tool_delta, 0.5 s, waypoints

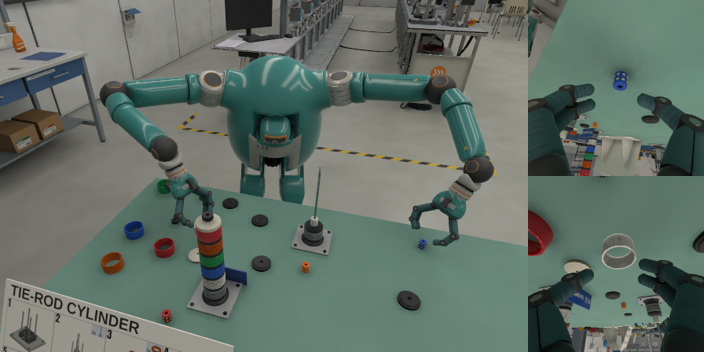R -190 686 829, 38 90 -20, 50 -1 87, 60, tips 0 -39 137, 12 38 139, -12 38 138. L 481 701 774, -47 86 -18, 49 9 -87, 55, tips 0 37 134, 12 -36 135, -12 -35 135. Base. Camera 746, 0 54 84, 100 -1 0

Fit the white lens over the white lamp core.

R519505542500500500501t500500500i500500500m500501500 L500500500t500501499i500501500m500501500 B500500500
